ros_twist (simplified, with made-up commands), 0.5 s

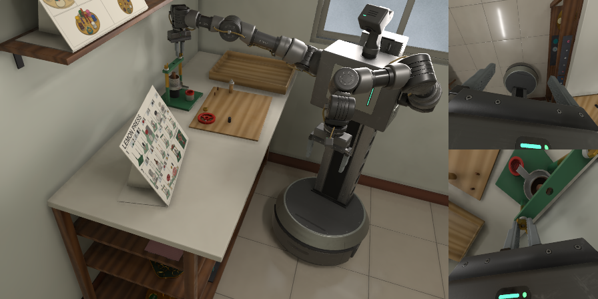R 298 -859 222, 0 0 -100, 94 -34 0, 16. L 607 102 234, 0 0 -100, 0 -100 0, 110. Base. Camera 1576 373 1001, -64 -46 -62, -61 79 5

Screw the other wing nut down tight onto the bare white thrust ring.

right_twist: {linear: {x: -0.001, y: 0.001, z: 0.001}, angular: {x: 0.00, y: 0.00, z: -0.16}}
right_gripper: {position: 0.047}
left_twist: {linear: {x: 0.000, y: 0.000, z: 0.000}, angular: {x: 0.00, y: 0.00, z: 0.00}}
left_gripper: {position: 0.110}
cmd_vel: {linear: {x: 0.000, y: 0.000}, angular: {z: 0.000}}
